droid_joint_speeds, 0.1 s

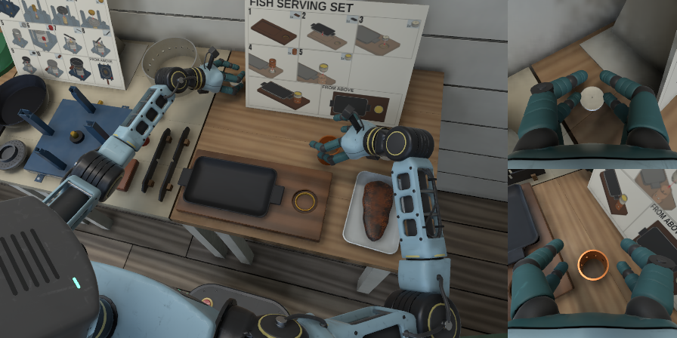R joints 33 52 -24 93 96 -70 42, 557 -231 101, 34 69 -64, 90 -44 -1, 74, tips 19 -46 131, 19 45 131, -19 45 131, -19 -45 131. L joints 56 6 -30 42 -125 44 -124, 752 79 32, 64 -49 -59, -61 -80 0, 15, tips 19 17 129, 19 -14 129, -19 -24 131, -19 24 131. Torso joints 603. Base. Camera 102 -285 872, 39 24 -89, 27 -95 -14

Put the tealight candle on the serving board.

[0.00, 0.00, 0.00, 0.00, 0.00, 0.00, 0.00, 0.33, 0.000, 0.000, 0.000, 0.000, 0.000, 0.000, 0.000, 0.000, 0.000, 0.000, 0.000, 0.000, 0.00, 0.00, 0.00, 0.00, 0.00, 0.00, 0.00, 0.90, 0.000, 0.000, 0.000, 0.000, 0.000, 0.000, 0.000, 0.000, 0.000, 0.000, 0.000, 0.000, 0.000, 0.000, 0.000, 0.00]
